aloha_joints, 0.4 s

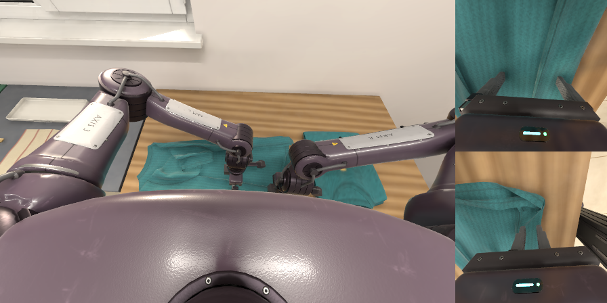R joints 85 49 -124 139 -66 -30 86, 228 -174 62, 0 1 -100, -100 2 0, 22. L joints 80 6 -115 103 -67 -14 95, 305 -23 20, -2 0 -100, -100 1 2, 110. Torso joints 756. Base. Camera 117 1 665, 44 2 -90, 4 -100 0
[1.394, 0.098, -2.002, 1.793, -1.164, -0.250, 1.666, 1.00, 1.485, 0.859, -2.159, 2.431, -1.145, -0.523, 1.498, 0.20, 0.756, 0.000, 0.000, 0.000]

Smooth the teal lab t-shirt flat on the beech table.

[1.388, 0.097, -2.007, 1.787, -1.158, -0.255, 1.660, 1.00, 1.484, 0.856, -2.159, 2.430, -1.145, -0.523, 1.499, 0.20, 0.756, 0.000, 0.000, 0.000]
